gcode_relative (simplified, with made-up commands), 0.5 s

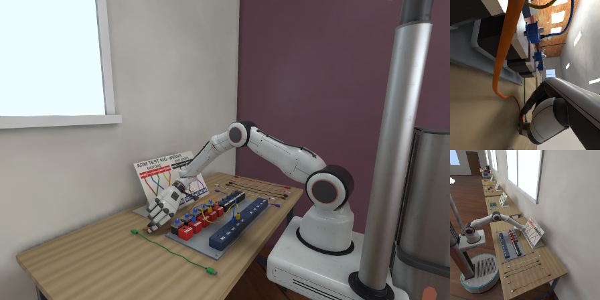R 734 139 16, 46 54 -70, -69 72 10, 6, tips 16 47 176, 22 88 178, 9 62 105, -14 57 94, -30 56 84. Base. Camera 6 700 533, 52 -83 -19, -85 -53 2

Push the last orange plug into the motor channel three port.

G91 G1 X0.0 Y0.0 Z0.0 A0.0 B0.0 C0.0 S0.0
M100 (thumb) -1.0 5.6 -0.2
M100 (index) 0.8 -7.0 0.3
